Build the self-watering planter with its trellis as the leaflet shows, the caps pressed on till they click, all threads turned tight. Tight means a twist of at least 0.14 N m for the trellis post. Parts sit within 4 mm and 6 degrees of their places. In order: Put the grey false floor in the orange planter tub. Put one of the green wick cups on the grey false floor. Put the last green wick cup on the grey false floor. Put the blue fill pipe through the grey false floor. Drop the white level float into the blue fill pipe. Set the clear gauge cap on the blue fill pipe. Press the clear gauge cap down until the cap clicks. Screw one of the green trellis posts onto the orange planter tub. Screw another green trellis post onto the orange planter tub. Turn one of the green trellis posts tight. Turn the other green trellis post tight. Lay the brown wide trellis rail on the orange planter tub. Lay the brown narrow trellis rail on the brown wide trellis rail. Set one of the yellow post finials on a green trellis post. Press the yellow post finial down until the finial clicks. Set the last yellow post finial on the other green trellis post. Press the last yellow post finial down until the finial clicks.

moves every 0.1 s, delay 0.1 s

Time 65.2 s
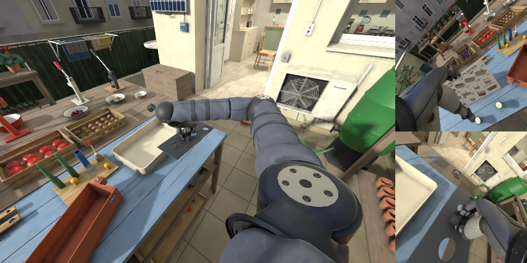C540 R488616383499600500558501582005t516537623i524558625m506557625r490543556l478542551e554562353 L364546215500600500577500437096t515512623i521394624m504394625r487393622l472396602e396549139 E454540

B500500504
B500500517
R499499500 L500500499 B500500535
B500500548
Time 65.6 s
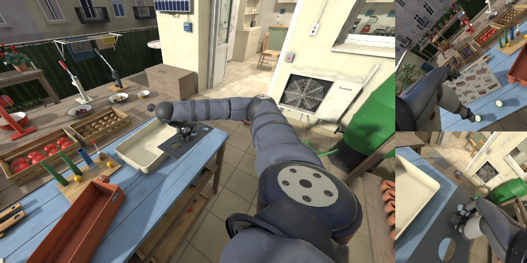C540 R488616383499600500558501582005t516537623i524558625m506557625r490543556l478542551e555562353 L364546215500600500577500437096t515512623i521394624m504394625r488393622l472396602e394549140 E454540

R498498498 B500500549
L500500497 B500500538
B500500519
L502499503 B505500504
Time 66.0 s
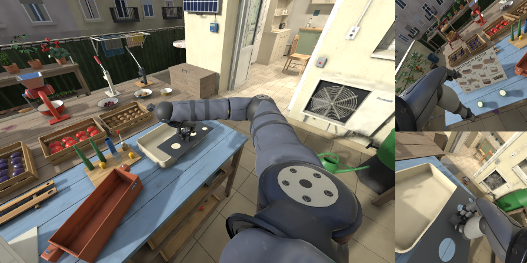C540 R488616383499600500558500582005t516537623i524558625m506557625r490543556l478542551e555562354 L364546215500600500577500437096t515512623i521394624m504394625r487393622l472396602e396549140 E454540

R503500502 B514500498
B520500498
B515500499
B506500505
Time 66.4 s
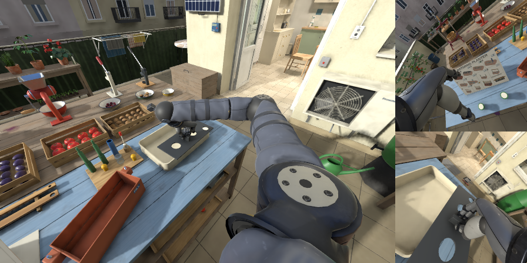C540 R488616382499600500558501582005t516537623i524558625m506557625r490543556l478542551e554562353 L364546215500600500577500437096t515512623i521394624m504394625r487393622l472396602e396549138 E454540

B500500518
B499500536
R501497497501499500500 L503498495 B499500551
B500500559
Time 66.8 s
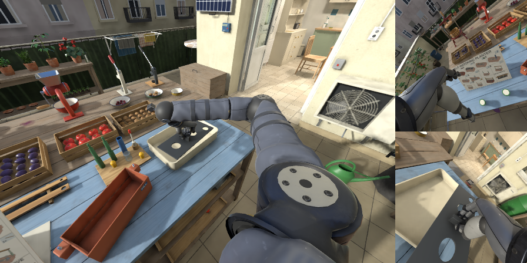C540 R488615383499600500558501582005t516537623i524558625m506557625r490543556l478542551e555562353 L364545215500600500577500437096t515512623i521394624m504394625r488393622l472396602e392549142 E454540

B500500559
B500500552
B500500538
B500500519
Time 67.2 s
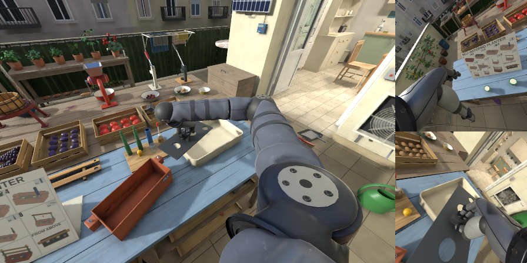C540 R488616383500600500557500582005t516537623i524558625m506557625r490543556l478542551e556562353 L364546215500600500577500437096t515512623i521394624m504394625r487393622l472396602e395549140 E454540

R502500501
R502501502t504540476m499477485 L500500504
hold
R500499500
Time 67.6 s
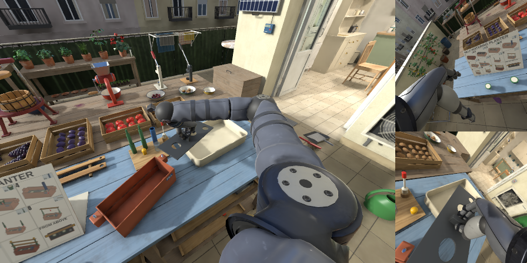C540 R488616382500600500557500582005t516537623i524558625m506557625r490543556l478542551e554562353 L364546215500600500577500437096t515512623i521394624m504394625r487393622l472396602e396549138 E454540

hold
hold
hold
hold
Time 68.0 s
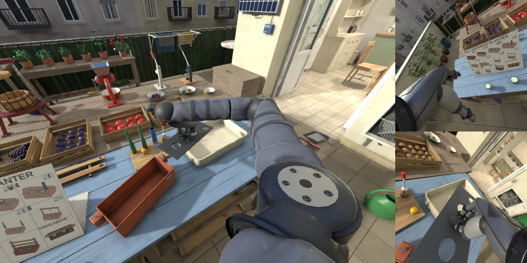C540 R488616383499600500557500582005t516537623i524558625m505557625r490543556l478542551e554562354 L364546215500600500577500437096t515512623i521394624m504394625r487393622l472396602e396549139 E454540

R492500492499500499500
R482500482498500497500
R471501472498500496500e465495505
R464502464497500495500e453488504
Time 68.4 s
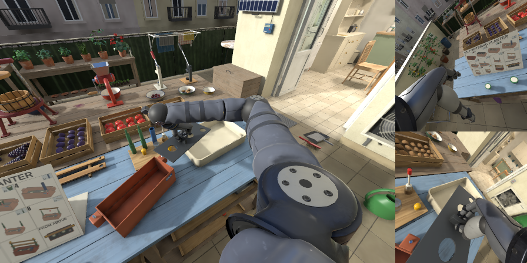C540 R483616377502600498557500582005t516537623i524558625m505557625r490543556l478542551e549563354 L364546215500600500577500437096t515512623i521394624m504394625r487393622l472396602e395549139 E454540

R461502462496500494500e446484501
R460503461496501494500e443481497
R461502462497501494500e443478493
R461501462496500495500e442478486
